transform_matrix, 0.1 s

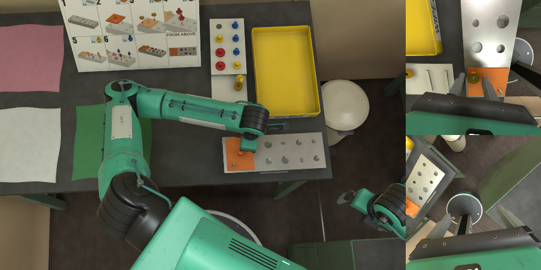R 398 -215 1094, 0 0 -100, 0 -100 0, 110. L 438 145 924, 0 -1 -100, -89 -45 0, 42. Base. Camera 88 72 2221, 21 15 -97, 57 -82 0
right matrix: 1.000 0.000 -0.002 0.398 0.000 -1.000 0.000 -0.215 -0.002 0.000 -1.000 1.094; gripper: 0.110
left matrix: 0.449 -0.894 0.002 0.438 -0.894 -0.449 -0.009 0.145 0.009 0.002 -1.000 0.924; gripper: 0.042
base: 0.000 0.000 0.000

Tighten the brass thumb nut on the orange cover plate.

right matrix: 1.000 0.000 -0.001 0.398 0.000 -1.000 0.000 -0.215 -0.001 0.000 -1.000 1.094
left matrix: 0.447 -0.894 0.004 0.438 -0.894 -0.447 -0.008 0.144 0.008 0.000 -1.000 0.924
